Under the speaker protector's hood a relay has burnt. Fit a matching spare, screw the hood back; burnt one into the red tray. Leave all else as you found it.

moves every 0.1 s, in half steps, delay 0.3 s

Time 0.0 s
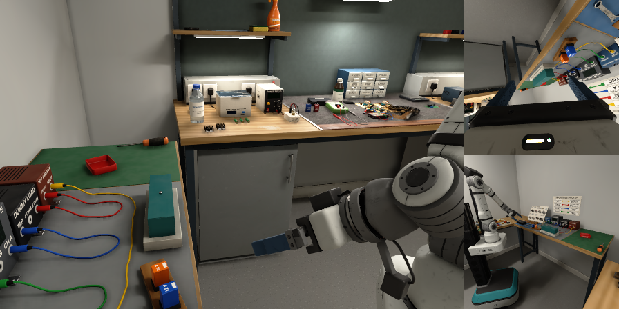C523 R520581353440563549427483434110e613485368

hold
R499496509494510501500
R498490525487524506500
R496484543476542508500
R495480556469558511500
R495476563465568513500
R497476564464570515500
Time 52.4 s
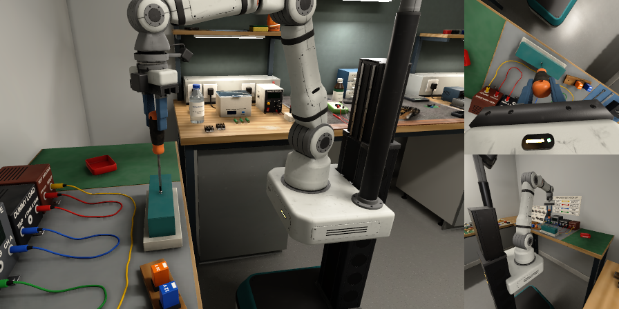C523 R457558421500600499576500435031e536490469

R496510500501372498500
R496510500503372499500
R497510498502372501500
R498510499502374501500
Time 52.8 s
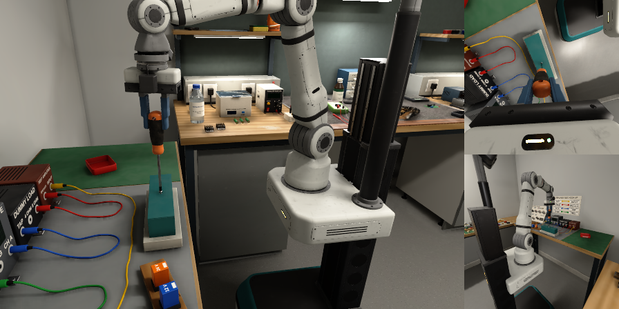C523 R457558421500600500600500504031e536490469

R497510498501374498500
R497510498503372499500
R499510497503372499500
R499510497502372501500
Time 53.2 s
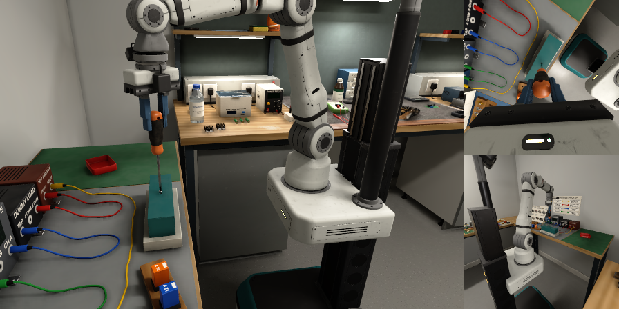C523 R456558421500600500568501573031e536490469

R499510497500372500500
R499510497501372498500
R501510498503372499500
R503510499502374501500
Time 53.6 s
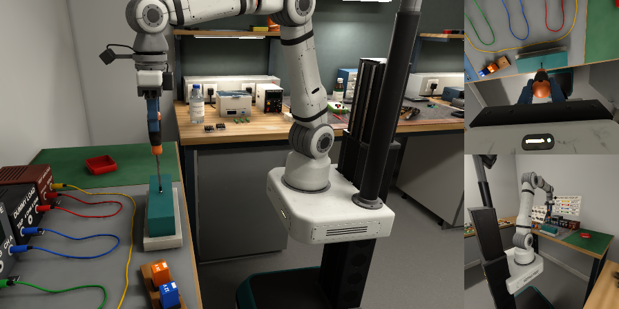C523 R456558420499600500476500597031e535490468

R503510499500374500500
R500510500503372499500
R500510500503372499500
R502510501502372501500
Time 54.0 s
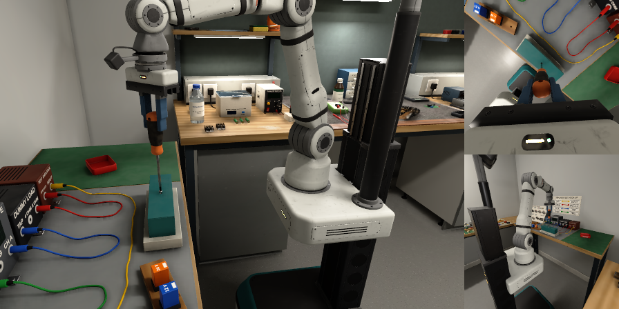C523 R457558420500600500409500542031e535490468

R501510503500372500500
R501510503503382499500
R499510502503422499500
hold
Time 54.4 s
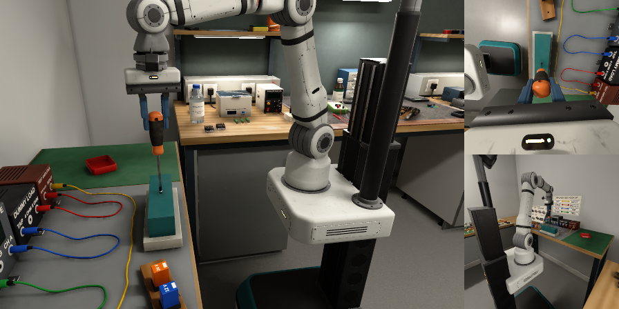C523 R457558420500600499410499456031e536490469

hold
hold
R500500500
R500492500500506500500
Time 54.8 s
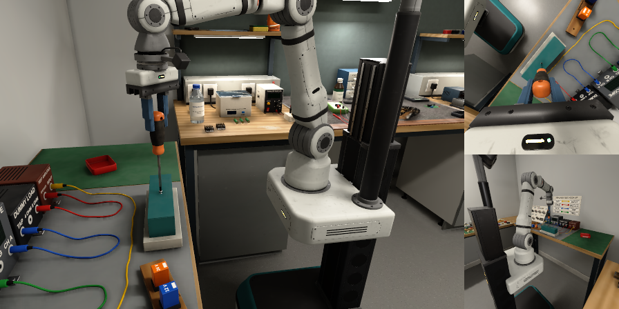C523 R457558420500600499447499415031e536490469

R498490499500548500500
R498492499500594500500
R498498499500618500500
R498500499500624500500
R499498502500626500500
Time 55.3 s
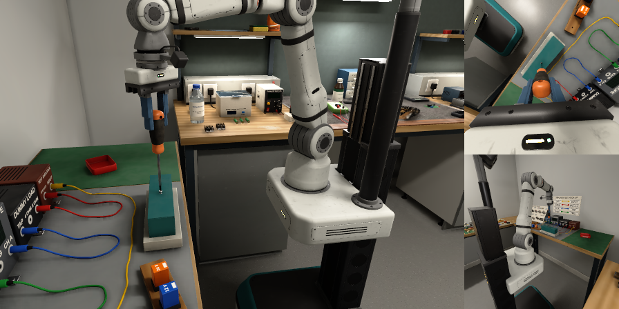C523 R457557420500600500437500422031e536490469

R497498501498626499500
R497500501498624499500
R497500501498624499500
R499500502500624500500
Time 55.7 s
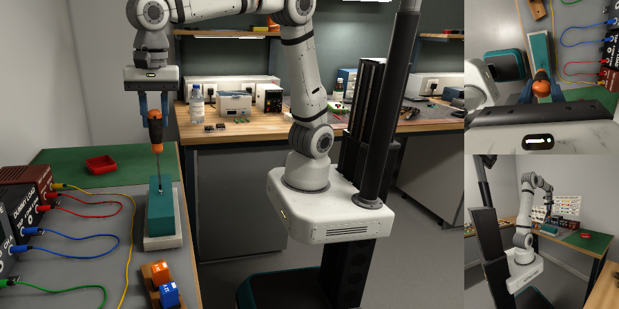C523 R457557420500600500400500497031e536490468

R499500502500626500500
R499498502500626500500
R501498503498626499500
R501500503498624499500
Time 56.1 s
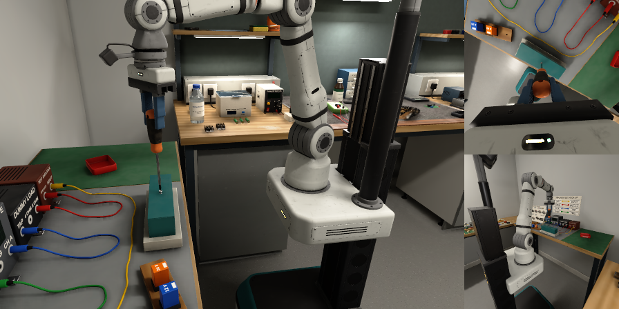C523 R456557420500600500427500568031e535490468

R501500503500624500500
R501500503500626500500
R502498501500626500500
R503498502500624500500
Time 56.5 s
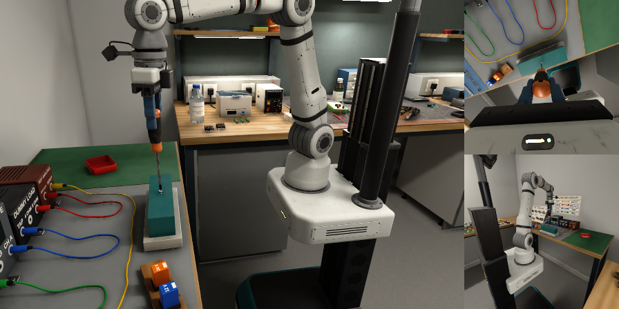C523 R456557420500600500518500598031e535490469

R503500502500624500500
R502500501500626500500
R502498501499626502500
R503500499499626502500
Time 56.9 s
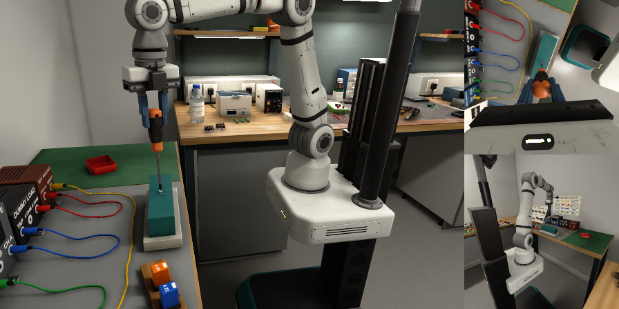C523 R456557421500600500582500558031e535490469

R504504498500616500500
R503508499500576500500
R500514500500522500500
R499512502500456500500
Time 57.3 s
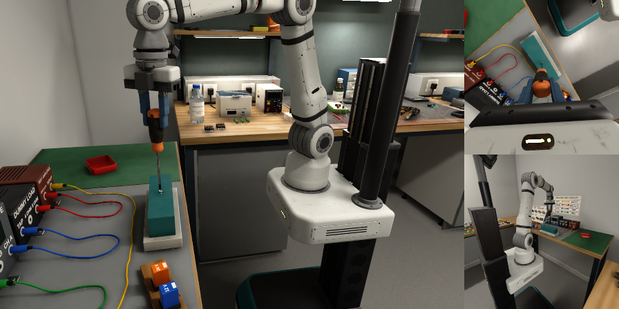C523 R457557421500600500596500473031e536490469

R497512501500406500500
R496510500503380499500
R497510501502374501500
R497510501500372500500
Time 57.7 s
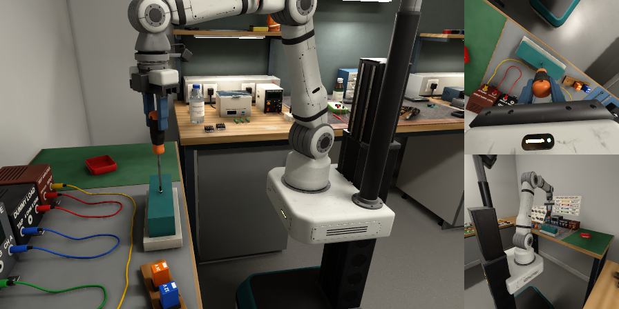C523 R457558421500600499583500444031e536490469

R496510500501372498500
R497510498503372499500
R497510498503372499500
R498510499500372500500
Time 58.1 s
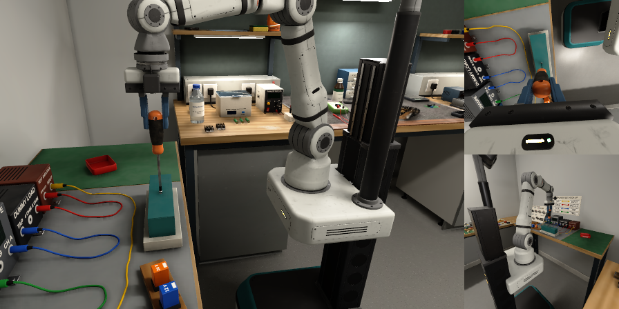C523 R457558421499600499597501526031e536490469

R497510498501374498500
R499510497503374499500
R499510497502372501500
R501510498502372501500
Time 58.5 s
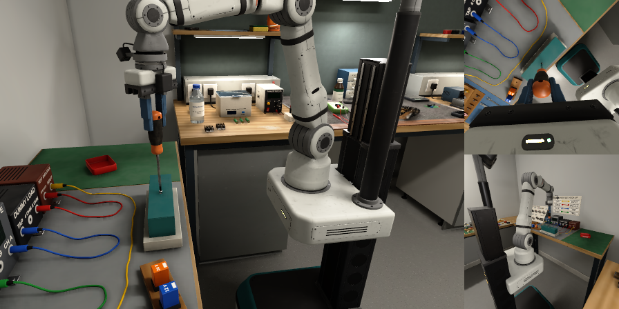C523 R456558421500600499541501591031e535490469

R501510498503372499500
R501510498503372499500
R501510498503372499500
R500510500501372498500
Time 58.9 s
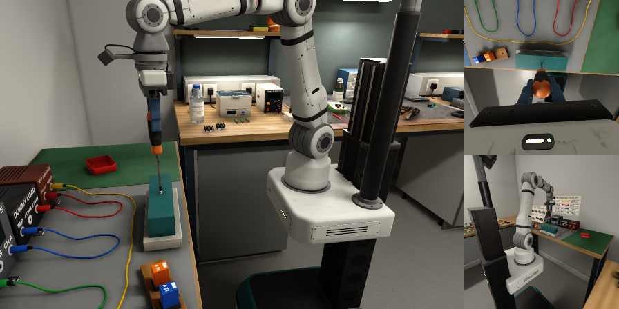C523 R456558420500600499455500589031e535490468

R500510500503372499500
R502510501502374501500
R503510502502374501500
R501510503502372501500
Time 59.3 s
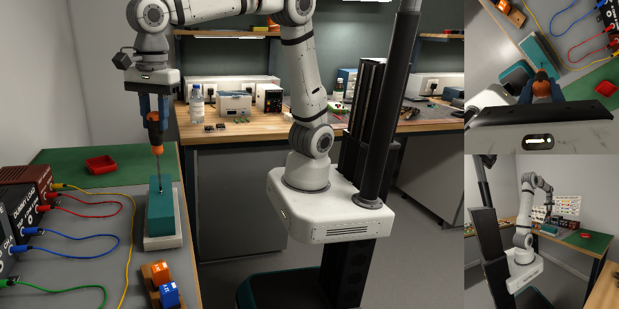C523 R457558420500600500402500521031e535490468

R499510502503380499500
R499510502503422499500
hold
R499510502500492500500
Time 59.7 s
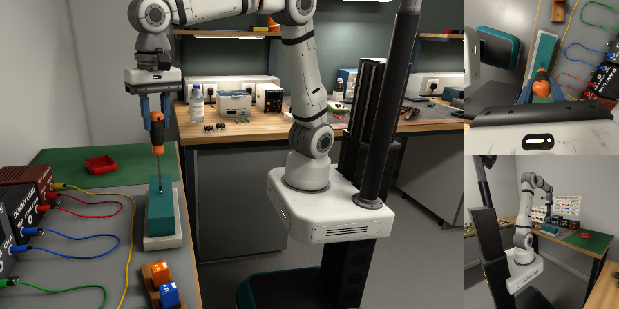C523 R457558420499600499422499438031e536490469

hold
hold
R498500499
R498492499503508499500
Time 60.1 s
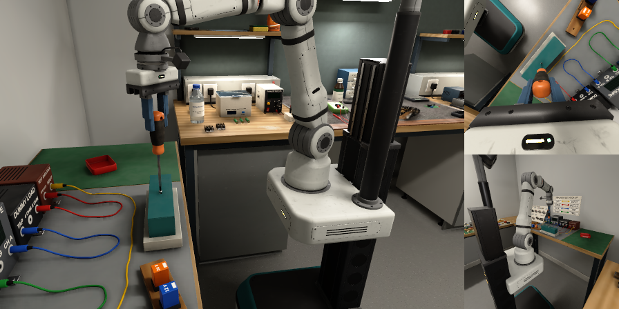C523 R457558420500600499447499415031e536490469

R498490499501548498500
R500492500500592500500
R500496500500616500500
R498498499500622500500
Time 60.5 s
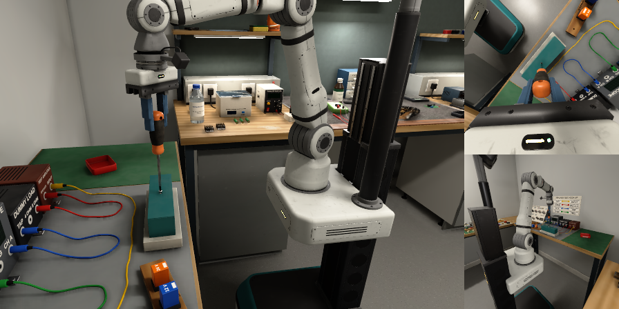C523 R457558420500600500446500416031e536490469

R498500499500622500500
R497500501500624500500
R497502501500624500500
R497504501500614500500
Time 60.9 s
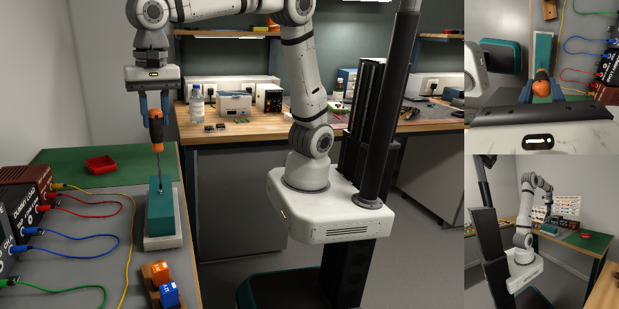C523 R457557420500600500403500474031e536490468

R499508502500574500500
R500512500500522500500
R502510501500458500500
R503508499500408500500
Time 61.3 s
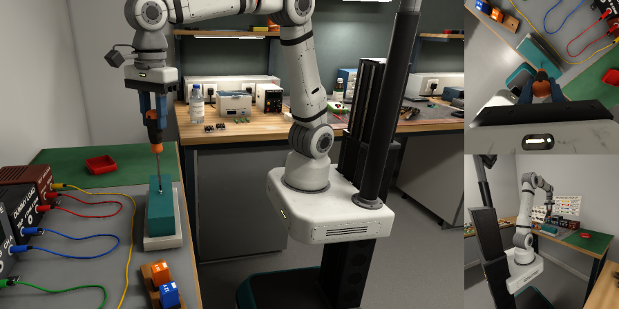C523 R456557420500600500417500556031e535490468

R503508499500382500500
R503508499503374499500
R503508499503374499500
R502508501503374499500
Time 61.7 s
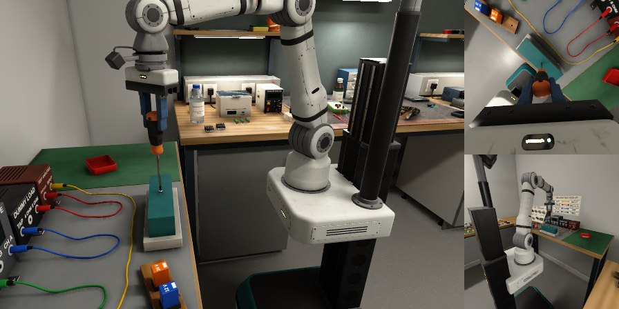C523 R456558420500600500408500540031e535490468

R501508503501376498500
R501508503501376498500
R501508503503374499500
R502508501502382501500
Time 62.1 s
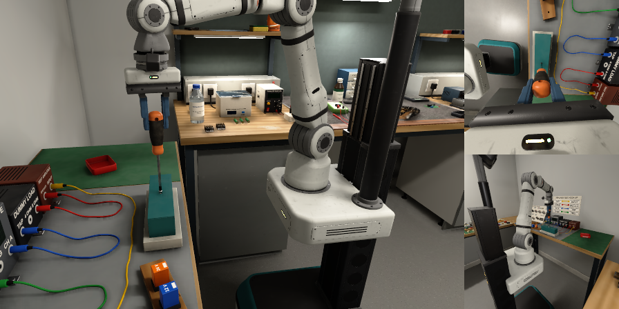C523 R457558420500600500406499465031e536490469

R502508501502422501500
R499508502
hold
R497508501501498498500
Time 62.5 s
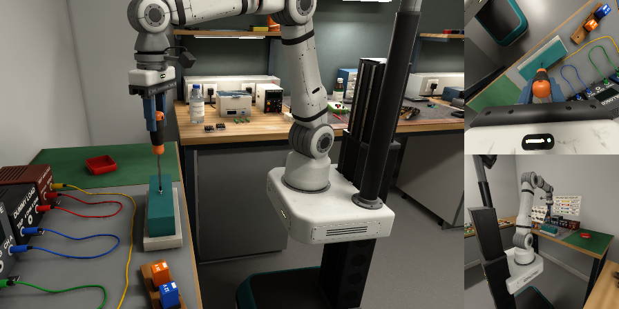C523 R457558420500600500466500406031e536490469

hold
R500508500
R500506500
R498492506502504501500
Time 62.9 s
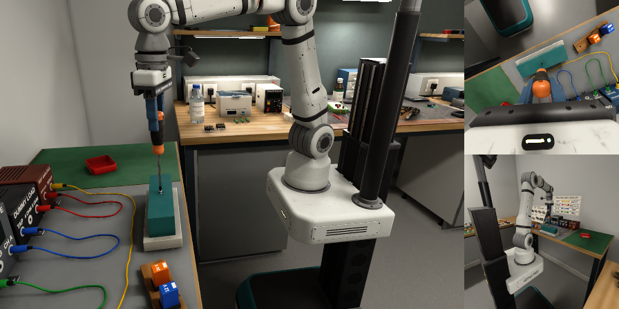C523 R457558420500600499488499401031e536490469

R494478517500514500500
R480464549500544504500
R468462582497574508500
R460472603493586510500
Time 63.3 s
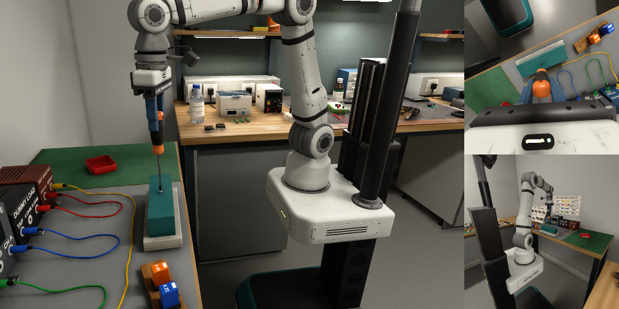C523 R457558420500600499487499401031e536490469

R456482612491586511500
R454492616489582510500
R453500617487578509500
R453502617489574510500
